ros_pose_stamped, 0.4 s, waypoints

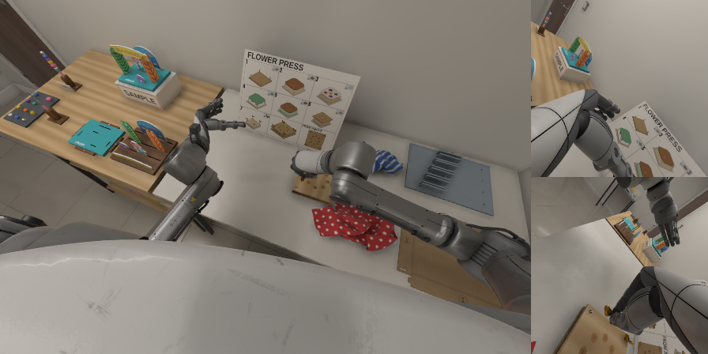R 480 -42 112, 25 -6 -97, 22 98 -1, 0, tips 17 41 135, 18 55 135, 7 47 72, -11 45 63. L 571 214 249, 74 -63 -23, -62 -78 10, 104, tips 9 10 133, 25 -112 135, 6 -113 135, -11 -113 131. Base. Camera 117 14 735, 46 9 -88, 19 -98 0
right_pose: {position: {x: 0.4800, y: -0.0418, z: 0.1120}, orientation: {x: 0.107, y: 0.986, z: -0.017, w: 0.128}}
right_gripper: {position: 0.0000}
right_thumb: {thumb_x: 0.0169, thumb_y: 0.0405, thumb_z: 0.1346}
right_index: {index_x: 0.0180, index_y: 0.0549, index_z: 0.1353}
right_middle: {middle_x: 0.0069, middle_y: 0.0472, middle_z: 0.0718}
right_ring: {ring_x: -0.0107, ring_y: 0.0455, ring_z: 0.0634}
left_pose: {position: {x: 0.5706, y: 0.2142, z: 0.2493}, orientation: {x: 0.748, y: -0.230, z: 0.573, w: 0.244}}
left_gripper: {position: 0.1037}
left_thumb: {thumb_x: 0.0088, thumb_y: 0.0099, thumb_z: 0.1331}
left_index: {index_x: 0.0249, index_y: -0.1125, index_z: 0.1348}
left_middle: {middle_x: 0.0065, middle_y: -0.1125, middle_z: 0.1353}
left_ring: {ring_x: -0.0114, ring_y: -0.1132, ring_z: 0.1313}
base: {forward: 0.0000, left: 0.0000, turn_left: 0.000}

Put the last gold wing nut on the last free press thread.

right_pose: {position: {x: 0.4782, y: -0.0313, z: 0.0717}, orientation: {x: 0.091, y: 0.987, z: -0.013, w: 0.131}}
right_thumb: {thumb_x: 0.0181, thumb_y: 0.0481, thumb_z: 0.1322}
right_index: {index_x: 0.0181, index_y: 0.0535, index_z: 0.1342}
right_middle: {middle_x: 0.0069, middle_y: 0.0472, middle_z: 0.0717}
right_ring: {ring_x: -0.0107, ring_y: 0.0455, ring_z: 0.0633}
left_pose: {position: {x: 0.5707, y: 0.2138, z: 0.2493}, orientation: {x: 0.748, y: -0.230, z: 0.573, w: 0.244}}
base: {forward: 0.0000, left: 0.0001, turn_left: 0.000}
